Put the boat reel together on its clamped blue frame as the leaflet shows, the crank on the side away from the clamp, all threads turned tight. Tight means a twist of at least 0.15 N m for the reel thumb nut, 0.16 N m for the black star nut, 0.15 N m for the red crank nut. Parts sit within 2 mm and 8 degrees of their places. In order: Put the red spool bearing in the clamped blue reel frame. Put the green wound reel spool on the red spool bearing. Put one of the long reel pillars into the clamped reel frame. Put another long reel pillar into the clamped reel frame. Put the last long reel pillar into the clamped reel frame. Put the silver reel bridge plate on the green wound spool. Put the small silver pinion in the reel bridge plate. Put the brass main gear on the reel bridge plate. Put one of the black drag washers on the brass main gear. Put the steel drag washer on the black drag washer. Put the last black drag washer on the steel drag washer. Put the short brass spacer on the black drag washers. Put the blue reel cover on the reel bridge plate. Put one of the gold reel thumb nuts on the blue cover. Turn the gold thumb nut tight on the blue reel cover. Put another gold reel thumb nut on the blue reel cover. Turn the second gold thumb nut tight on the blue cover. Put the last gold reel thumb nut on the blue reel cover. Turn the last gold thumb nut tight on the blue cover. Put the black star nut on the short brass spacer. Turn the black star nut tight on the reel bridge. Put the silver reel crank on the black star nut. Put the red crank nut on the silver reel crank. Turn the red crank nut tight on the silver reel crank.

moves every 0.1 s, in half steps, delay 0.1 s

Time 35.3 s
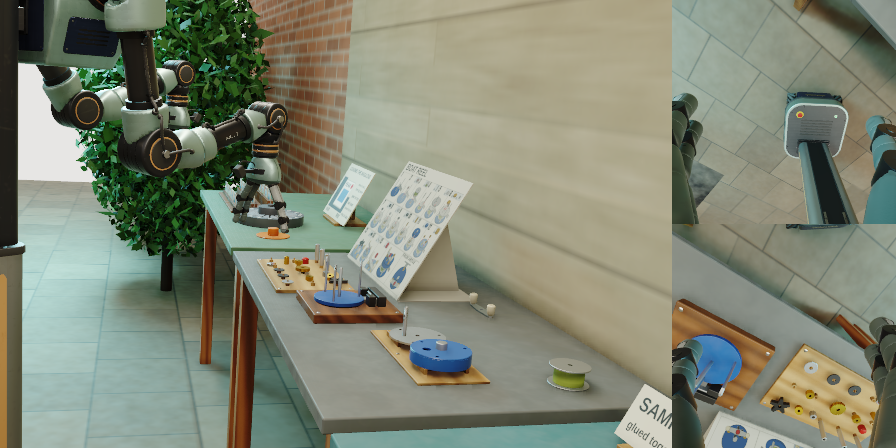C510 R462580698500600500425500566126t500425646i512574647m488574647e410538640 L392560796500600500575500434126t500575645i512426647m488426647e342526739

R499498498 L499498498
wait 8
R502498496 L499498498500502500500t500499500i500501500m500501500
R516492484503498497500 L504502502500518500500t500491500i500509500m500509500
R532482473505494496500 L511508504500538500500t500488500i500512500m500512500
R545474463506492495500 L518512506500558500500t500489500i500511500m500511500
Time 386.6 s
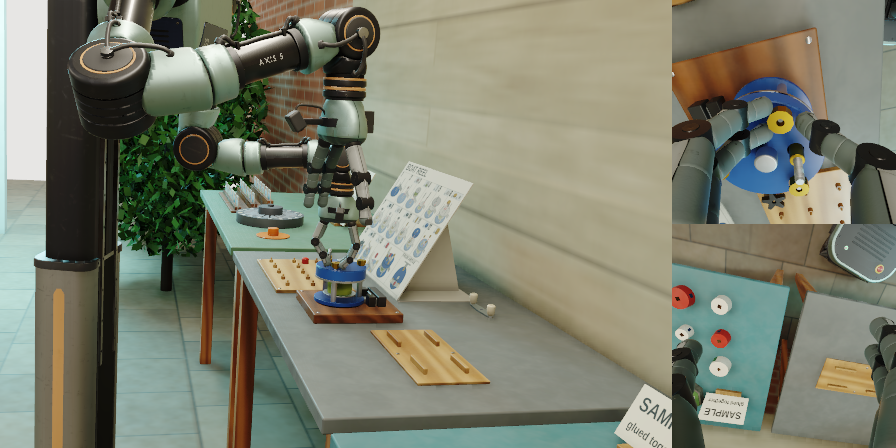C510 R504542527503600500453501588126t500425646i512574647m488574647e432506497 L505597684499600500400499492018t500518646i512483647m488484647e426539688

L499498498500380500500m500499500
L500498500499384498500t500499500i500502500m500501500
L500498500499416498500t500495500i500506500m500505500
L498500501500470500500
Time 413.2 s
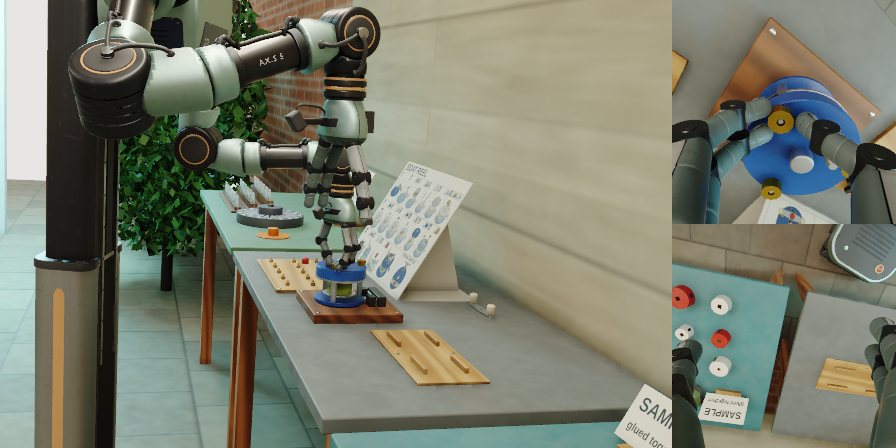C510 R504542527503600500453501588126t500425646i512574647m488574647e432506497 L505598684500600500425500566018t500518645i512482646m488484646e426539688

L497500500500416500500i500499500
L497498500500404500500i500499500
L497498500500404500500
L499498498500402500500
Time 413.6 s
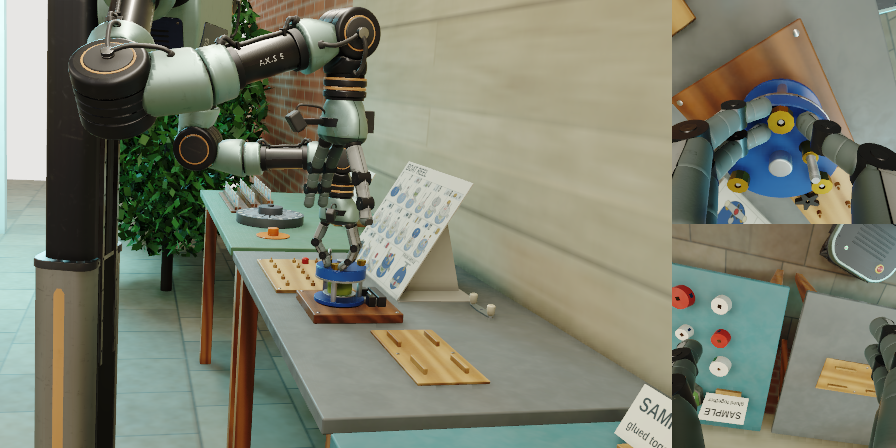C510 R504542527503600500453501588126t500425646i512574647m488574647e432506497 L505598684500600500402500522019t500518645i512482646m488482646e426539688

L497500500500418500500t500495500i500505500m500504500
L498500501500456500500
Lt500495500m500504500
Lt500501500i500501500m500505500
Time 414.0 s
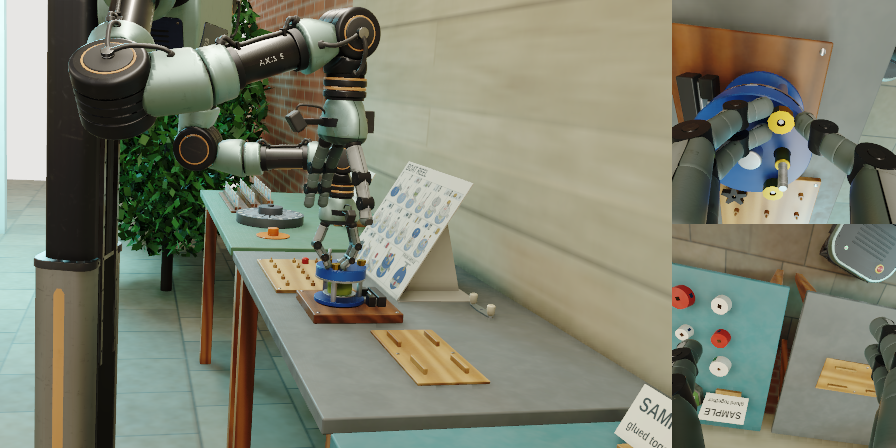C510 R504542527503600500453501588126t500425646i512574647m488574647e432506498 L505598684500600500405500469014t500516646i512484647m488484646e426539687

Li500499500
Lt500491497i500506498m500505498
Lt500482492i500513495m500510495
Lt500480491i500515494m500512494
L498498501499518498500
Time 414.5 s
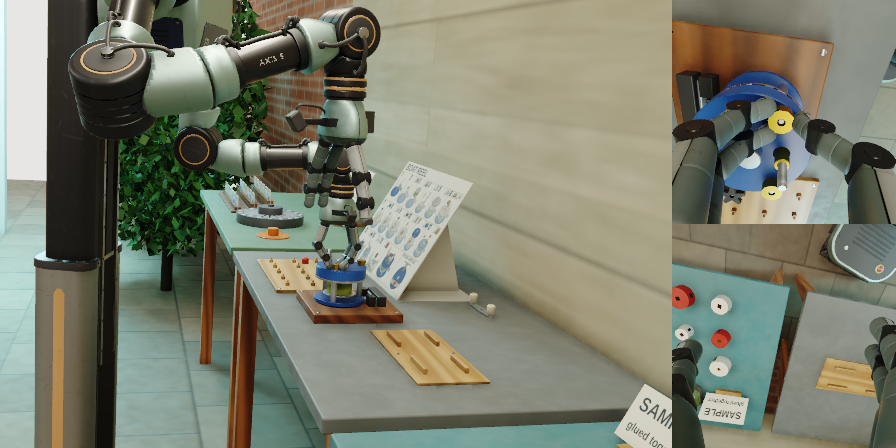C510 R504542527503600500453501588126t500425646i512574647m488574647e432506498 L505598684499600500405500468010t500514645i512486646m488487646e426539687

L498498501499554498500t500483492m500510496
L500498503500584500500
L500498503500596500500
L498498501500598500500t500482492i500515494m500511496
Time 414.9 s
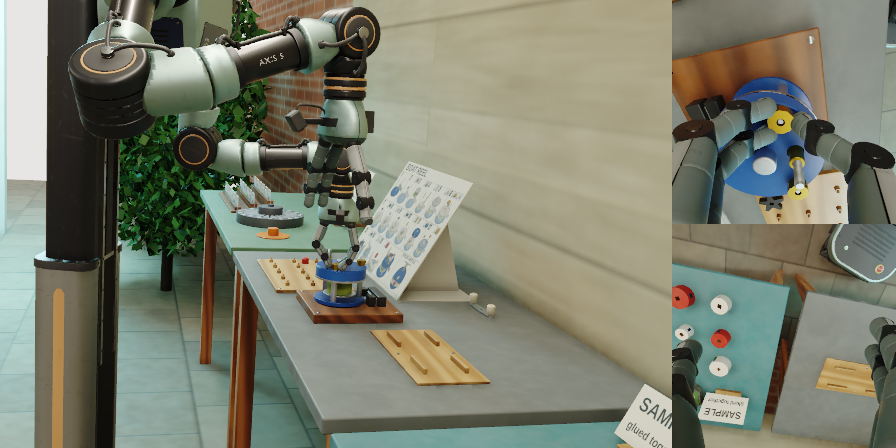C510 R504542527503600500453501588126t500425646i512574647m488574647e432506498 L505598684500600500400500509009t500514645i512486646m488488646e425539688

L498498501500598500500
L498498501500580500500t500481491m500512495
L498498501500544500500t500479490i500517493m500514494
Lt500478489i500518492m500515493
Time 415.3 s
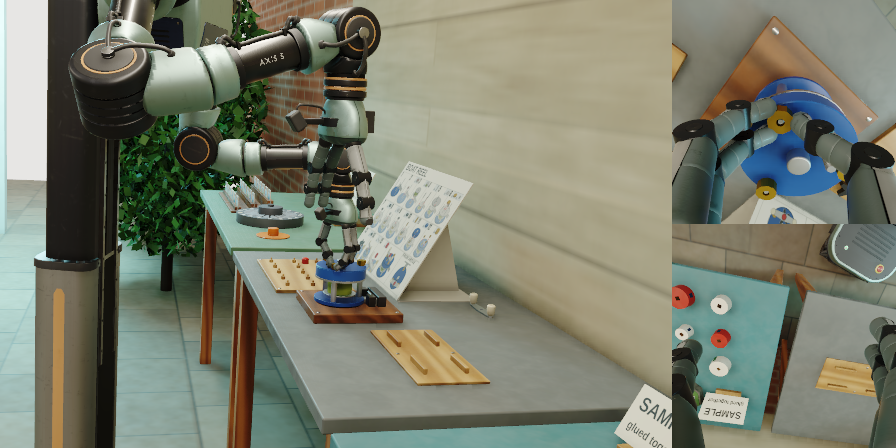C510 R504542527503600500453501588126t500425646i512574647m488574647e432506498 L505598684500600500424500565009t500513645i512486646m488488646e426539688

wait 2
Lt500488495i500510496m500508497
Lt500499500i500501500m500501500
Lt500501500i500499500m500499500
Lt500502500i500498500m500498500
Lt500502499i500497499m500497499
Li500498500
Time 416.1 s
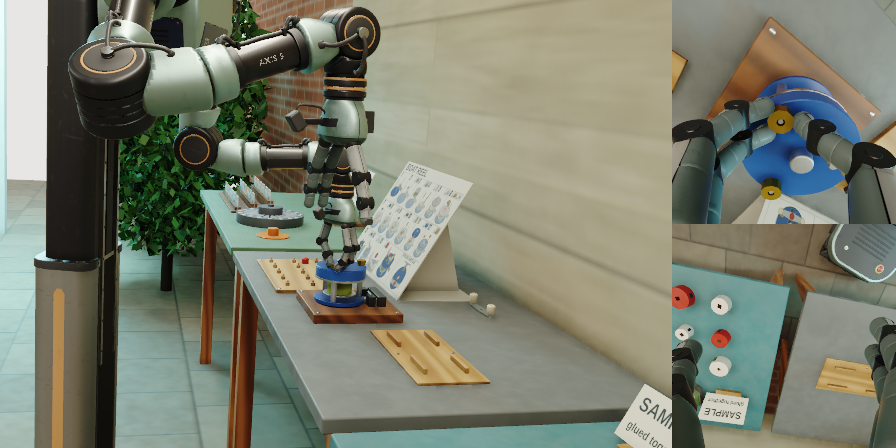C510 R504542527503600500453501588126t500425646i512574647m488574647e432506497 L505598684500600500425500566013t500515646i512484647m488486646e426539688

hold
Lt500501500
L498498501500484500500
L497498500500446500500
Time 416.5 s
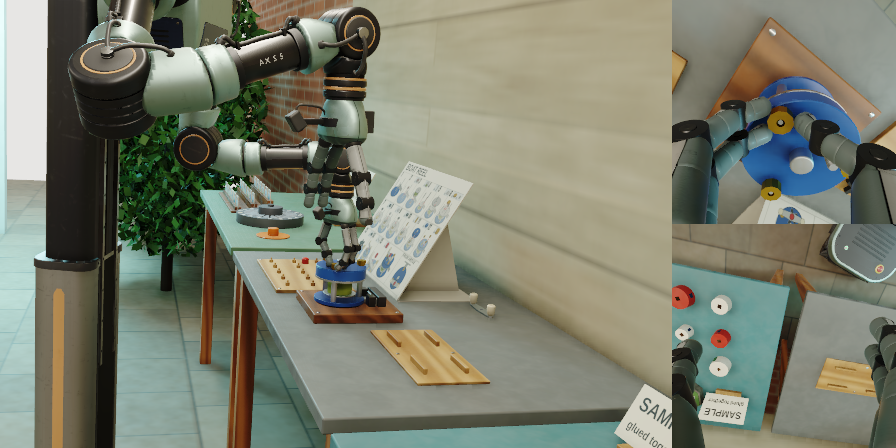C510 R504542527503600500453501588126t500425646i512574647m488574647e432506497 L505598684500600500425500566017t500517645i512482647m488484645e426539688

L497498500500416500500
L497500500500404500500t500501501m500500501
L498500501500402500500m500499501
L498498501499400498500t500501500
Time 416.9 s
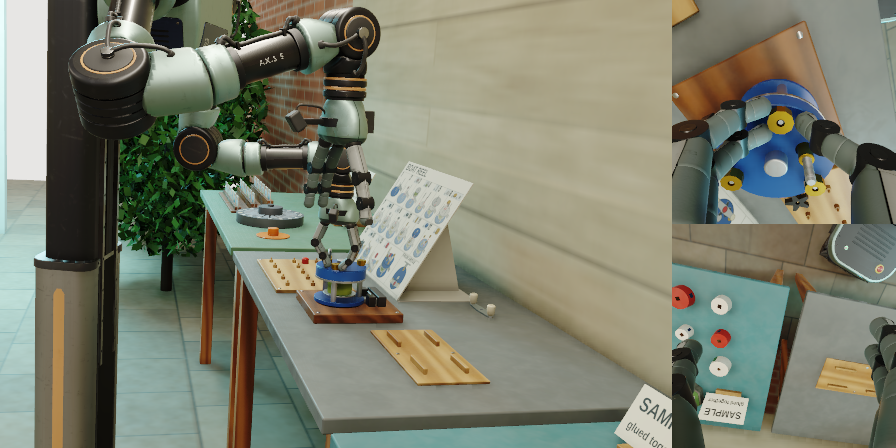C510 R504542527503600500453501588126t500425646i512574647m488574647e432506497 L505598684499600500401499513018t500518645i512482646m488483646e426539687

L498498501500420500500t500495500i500505500m500504501
L497500500500458500500
Li500505500m500505500
Lt500501500i500500499m500506500
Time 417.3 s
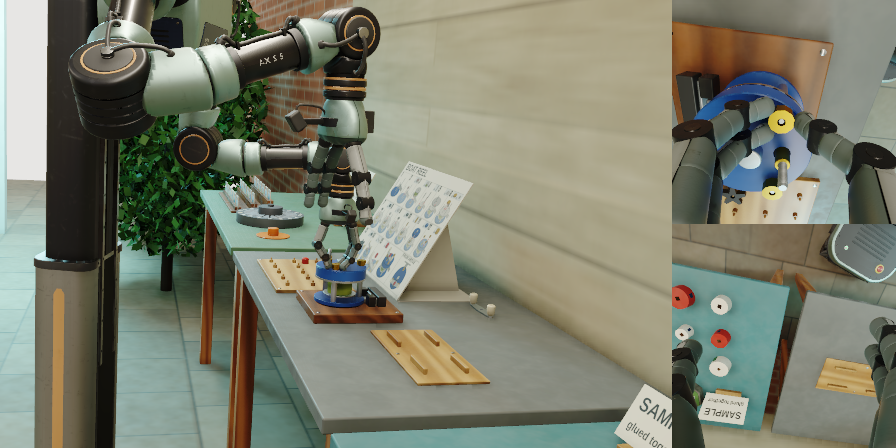C510 R504542527503600500453501588126t500425646i512574647m488574647e432506498 L505598684500600500405500468013t500516646i512485647m488485647e426539687

L498500501500500500500t500496499i500503499m500503499
Lt500487494i500510496m500509496
Lt500478490i500516494m500514493
Lt500480491i500514495m500513494
L498498501500518500500t500483492i500513495m500511495
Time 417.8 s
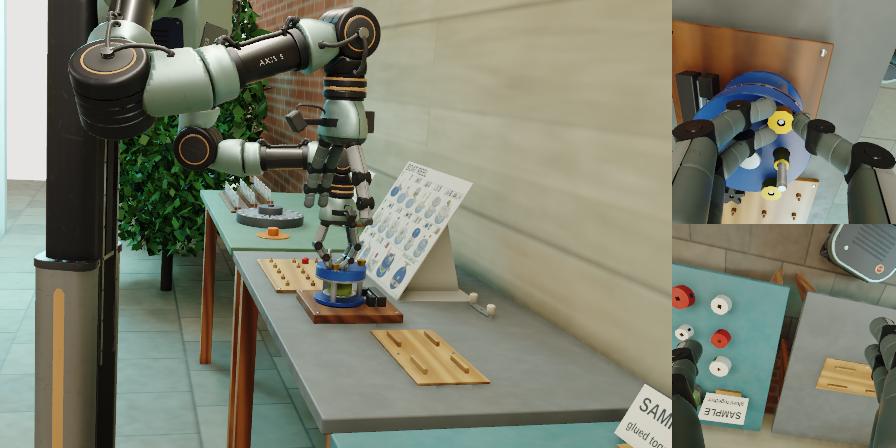C510 R504542527503600500453501588126t500425646i512574647m488574647e432506498 L505598684500600500405500468010t500514645i512486646m488488646e426539687

L500498503500554500500
L500498503500584500500t500484493
L500498503499596498500
L500498503499598498500
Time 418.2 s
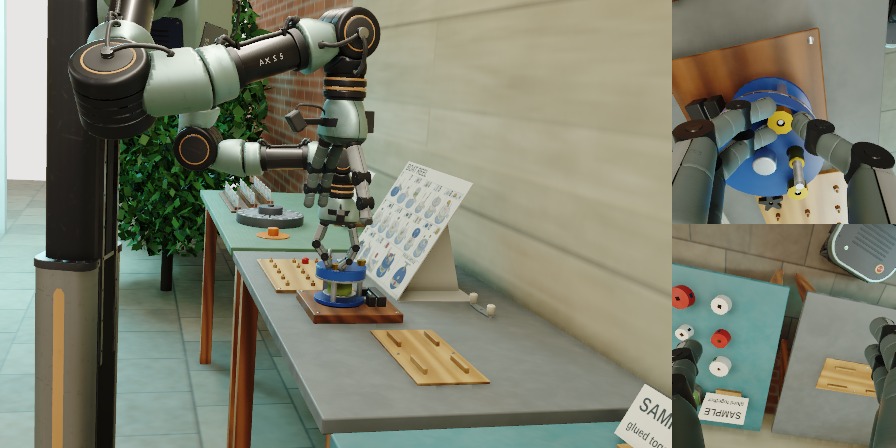C510 R504542527503600500453501588126t500425646i512574647m488574647e432506498 L505598684500600500400500509010t500514645i512486646m488488646e426539687

L500498503500598500500t500483492i500514495m500512495
L500498503500582500500t500480491i500516494m500513495
L497498500500544500500t500479489i500519492m500512495
L496498498500514500500t500478488i500520491
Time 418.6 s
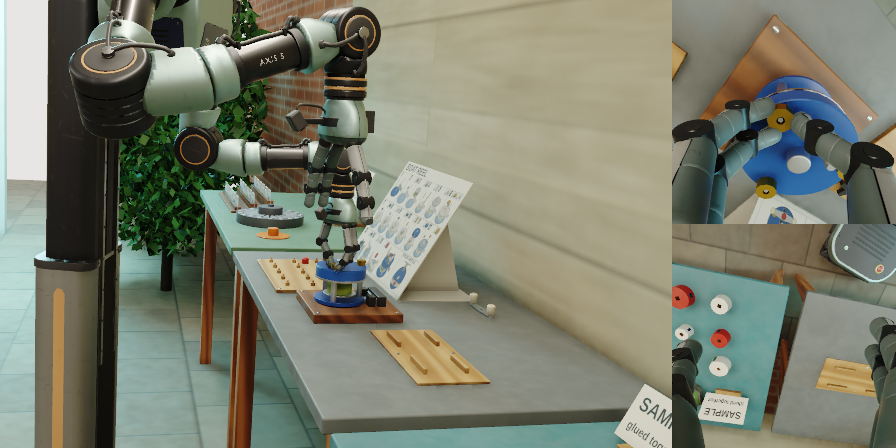C510 R504542527503600500453501588126t500425646i512574647m488574647e432506498 L505598685500600500424500565008t500513645i512485647m488491645e426539688

Li500521491
hold
Lt500488495i500512496m500506498
Lt500499500i500501500m500501500
Lt500502500i500499500m500499500
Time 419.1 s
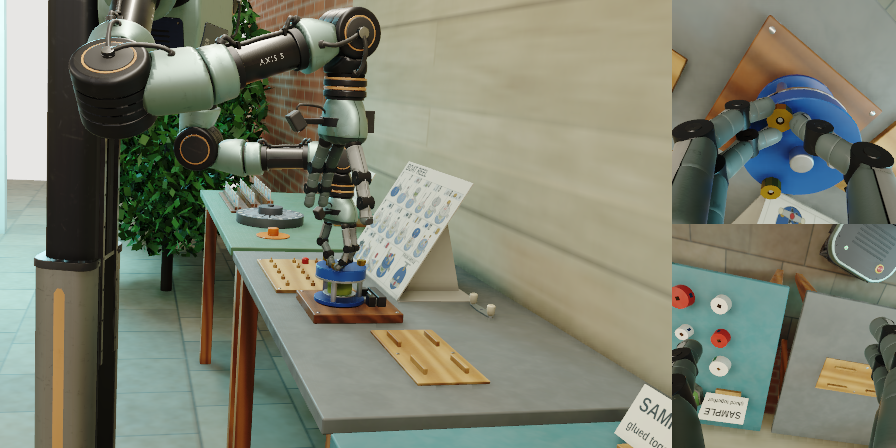C510 R504542527503600500453501588126t500425646i512574647m488574647e432506497 L505598685500600500425500566008t500513645i512485647m488491645e426539688

Lt500502500i500497500m500498500
Lt500503499i500497499m500496499
Lt500504500i500496500m500492500
Lt500505500i500496500m500490500
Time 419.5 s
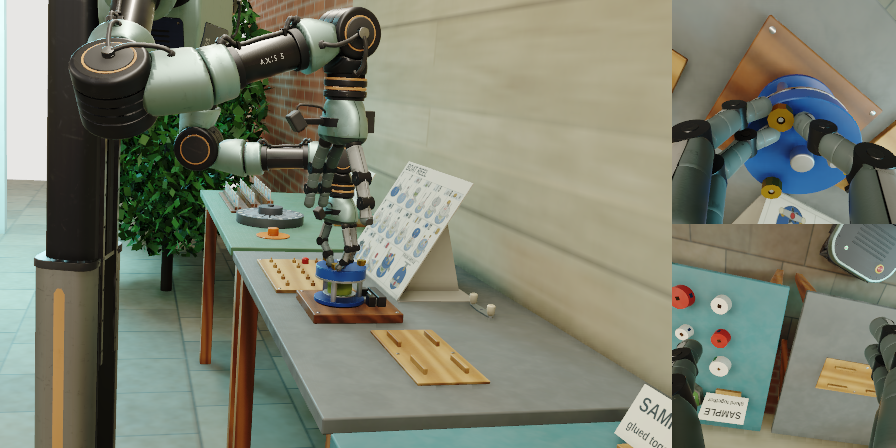C510 R504542527503600500453501588126t500425646i512574647m488574647e432506497 L506598685500600500425500567013t500516645i512482647m488489646e426539688

Lt500503500i500499500m500491501
L497498500500480500500m500495501
L497500500500440500500m500499501
L499500498500406500500i500501500
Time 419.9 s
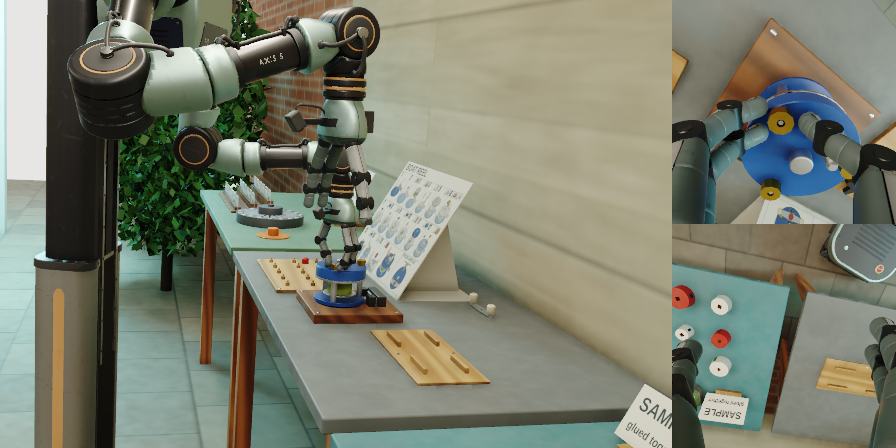C510 R503542527503600500453501588126t500425646i512574647m488574647e432506497 L505598684500600500422500563024t500520645i512479647m488480646e426539688

L497500497500392500500
L499498498500392500500m500501500
L499498498500392500500
L500498500500410500500t500496500i500505500m500505500
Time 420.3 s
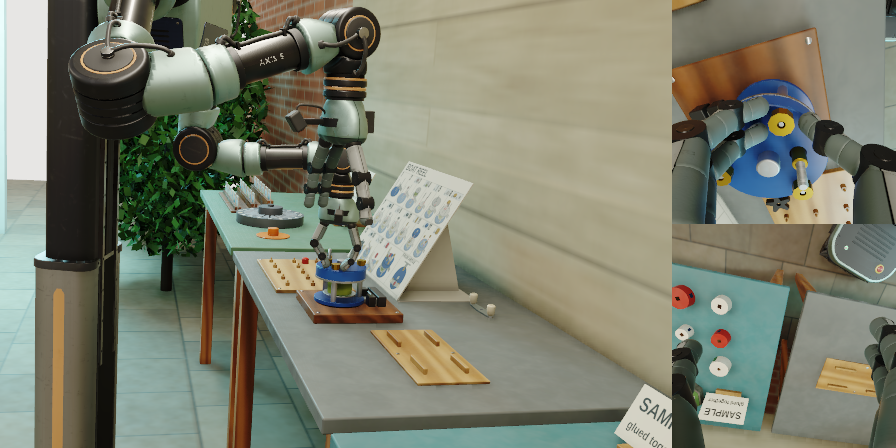C510 R504542527503600500453501588126t500425646i512574647m488574647e432506497 L505598683500600500400500497023t500520645i512480647m488480647e426539687

L498500501500452500500m500505500
Li500505500m500505500
Lt500496501i500505500m500505500
Lt500496501i500505500m500505500
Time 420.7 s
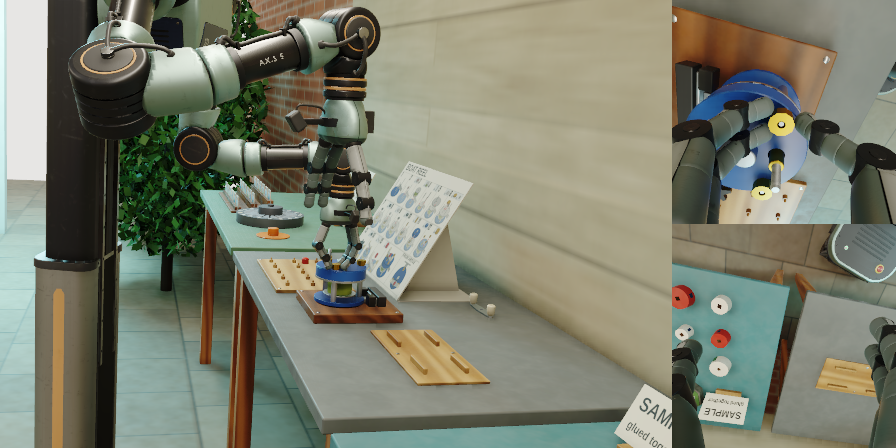C510 R504542527503600500453501588126t500425646i512574647m488574647e432506497 L505598683500600500410500457015t500517645i512485647m488484647e426539687

Lt500501500i500505500m500501500
Lt500496498i500503499m500504499
Lt500487494i500509496m500511496
Lt500478490i500515493m500517493
Lt500477488i500517491m500518491
L498498501500506500500t500477488i500517492m500519491
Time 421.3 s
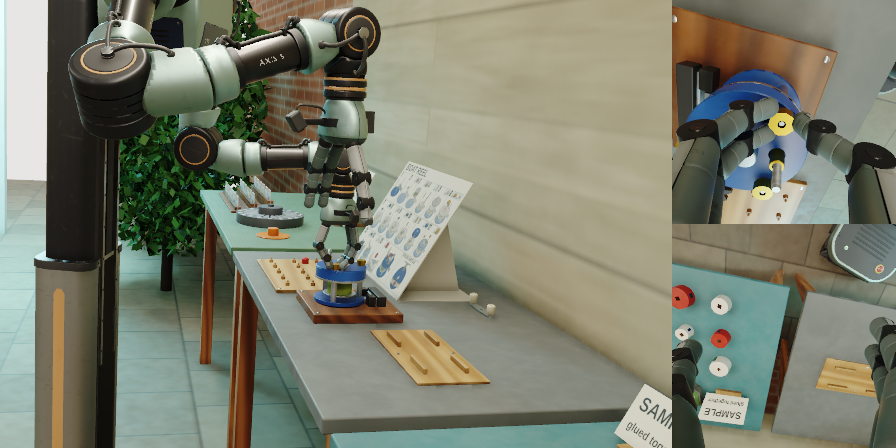C510 R504542527503600500453501588126t500425646i512574647m488574647e432506497 L505598683500600500409500457010t500514645i512488646m488487647e426539687

L498498501500522500500t500478489
L498498501499534498500m500519492
L498498501499540498500
L498498501500540500500
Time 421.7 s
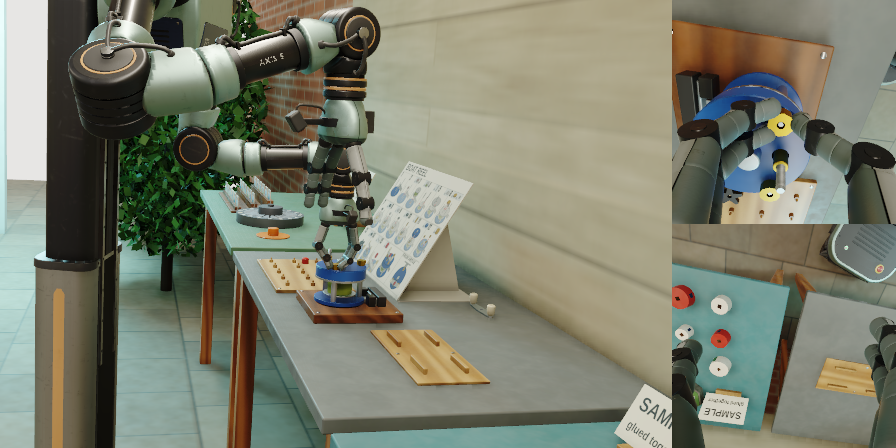C510 R504542527503600500453501588126t500425646i512574647m488574647e432506497 L505598683500600500405500470008t500513645i512490646m488487646e426539687

L497498500500540500500
L497498500500540500500
L497498500500540500500
L497498500500542500500
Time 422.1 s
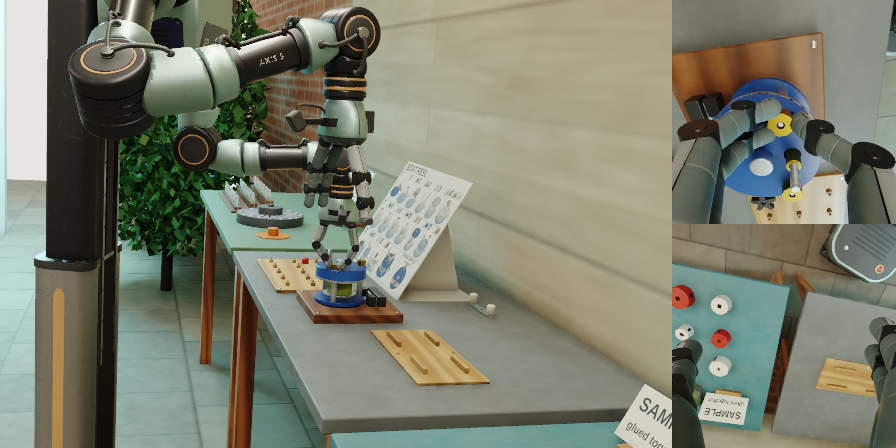C510 R504542527503600500453501588126t500425646i512574647m488574647e432506498 L505598683500600500400500497008t500513645i512490646m488487646e425539686

L497498500500542500500
L497498500498534501500
L497498500498518501500
hold
